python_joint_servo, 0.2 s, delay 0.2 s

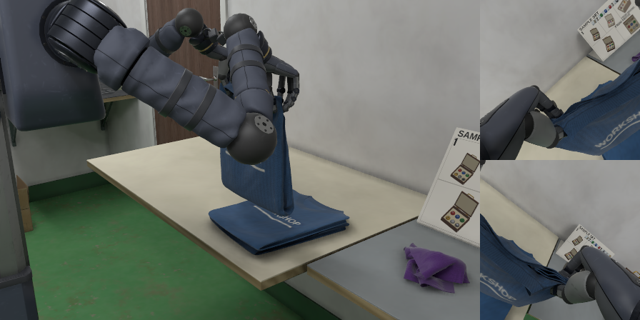R joints 49 26 -44 116 25 -100 48, 548 -104 1196, 8 0 -100, 100 5 8, 2, tips 14 34 126, 17 52 126, 3 52 127, -13 47 121, -27 49 109. L joints 52 29 -48 116 29 -99 52, 547 108 1197, 6 0 -100, -100 5 -6, 3, tips 15 -34 124, 19 -52 126, 4 -51 126, -13 -47 122, -28 -49 109. Torso joints 904. Base. Camera -189 -1136 1489, 49 81 -32, 85 -52 -2
right.servo_j([0.847, 0.445, -0.766, 2.022, 0.436, -1.753, 0.837])
right.gripper.move(0.002)
right.move_thumb(0.014, 0.034, 0.126)
right.move_index(0.017, 0.052, 0.126)
right.move_middle(0.003, 0.052, 0.127)
right.move_ring(-0.013, 0.047, 0.121)
right.move_little(-0.027, 0.049, 0.109)
left.servo_j([0.915, 0.507, -0.843, 2.022, 0.513, -1.723, 0.908])
left.gripper.move(0.003)
left.move_thumb(0.015, -0.034, 0.124)
left.move_index(0.019, -0.052, 0.126)
left.move_middle(0.004, -0.051, 0.126)
left.move_ring(-0.013, -0.047, 0.122)
left.move_little(-0.028, -0.049, 0.109)
torso.move(0.904)
base.move(0.000, 0.000, 0.000)

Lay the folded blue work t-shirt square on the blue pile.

right.servo_j([0.792, 0.461, -0.785, 2.111, 0.403, -1.781, 0.879])
right.gripper.move(0.000)
right.move_thumb(0.018, 0.064, 0.115)
right.move_index(0.019, 0.036, 0.121)
right.move_middle(0.005, 0.042, 0.122)
right.move_ring(-0.013, 0.047, 0.122)
left.servo_j([0.858, 0.540, -0.851, 2.117, 0.489, -1.745, 0.949])
left.gripper.move(0.000)
left.move_thumb(0.017, -0.057, 0.115)
left.move_index(0.019, -0.038, 0.120)
left.move_middle(0.005, -0.044, 0.122)
left.move_ring(-0.013, -0.048, 0.122)
left.move_little(-0.028, -0.050, 0.109)
